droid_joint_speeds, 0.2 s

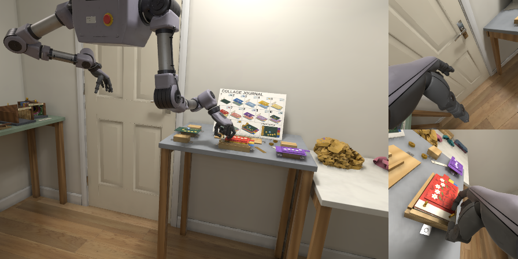R joints -12 9 96 -28 -87 95, 320 -429 51, -1 0 -100, -2 -100 0, 16, tips 15 24 109, 23 67 110, 5 43 72, -11 41 63, -27 38 57. L joints -49 55 142 4 -55 53, 291 342 216, 0 0 -100, -100 0 0, 96, tips 15 12 123, 26 -105 124, 5 -106 125, -16 -106 122, -40 -102 103. Torso joints 757. Base. Camera -895 -800 400, 89 39 -24, 42 -91 7

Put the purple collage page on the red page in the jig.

[0.00, 0.00, 0.00, 0.00, 0.00, 0.00, 0.84, 0.000, 0.007, -0.003, 0.000, 0.000, 0.000, 0.000, 0.005, 0.006, 0.000, 0.000, 0.000, 0.002, 0.000, 0.005, 0.00, 0.00, 0.00, 0.00, 0.00, 0.00, 0.00, 0.000, 0.000, 0.000, 0.000, 0.000, 0.000, 0.000, 0.000, 0.000, 0.000, 0.000, 0.000, 0.000, 0.000, 0.000, 0.000, 0.000, 0.000, 0.00]
